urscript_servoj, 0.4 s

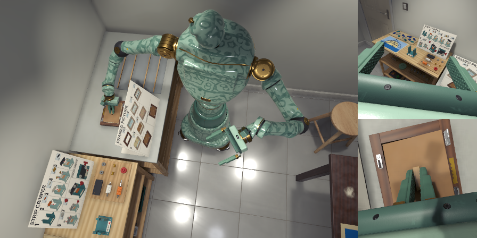R joints 0 72 -44 64 -52 21 -76, 319 -620 49, 49 4 -87, 21 -97 8, 11. L joints 61 52 -32 123 -124 58 -8, 494 137 609, 67 -72 -19, -74 -65 -14, 110. Torso joints 480. Base. Camera 740 141 1659, -30 -17 -94, -32 94 -7
servoj([-0.0033, 1.2632, -0.7690, 1.1135, -0.8998, 0.3716, -1.3274]) # right
rq_move(230) # right
servoj([1.0593, 0.8995, -0.5579, 2.1545, -2.1723, 1.0196, -0.1433]) # left
rq_move(0) # left
set_torso([0.480])
set_base([0.000, 0.000, 0.0000])

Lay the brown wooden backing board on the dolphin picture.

servoj([-0.0176, 1.2282, -0.7171, 1.0684, -0.8702, 0.4325, -1.4105]) # right
rq_move(254) # right
set_base([0.000, 0.000, -0.0001])
